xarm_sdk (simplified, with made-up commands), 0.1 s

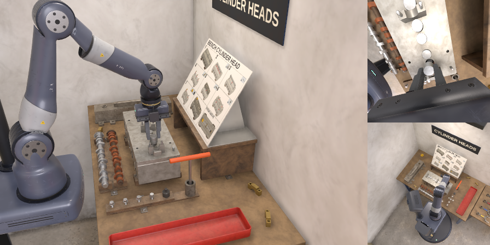R 438 91 157, 0 -1 -100, 100 1 0, 26. Base. Camera 284 -941 793, 22 84 -49, 97 -26 -1
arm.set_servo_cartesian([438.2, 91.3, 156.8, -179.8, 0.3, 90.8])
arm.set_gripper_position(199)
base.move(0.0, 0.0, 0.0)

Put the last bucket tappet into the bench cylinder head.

arm.set_servo_cartesian([438.0, 90.7, 141.3, -179.9, 0.2, 90.8])
arm.set_gripper_position(132)
base.move(0.0, 0.1, 0.0)
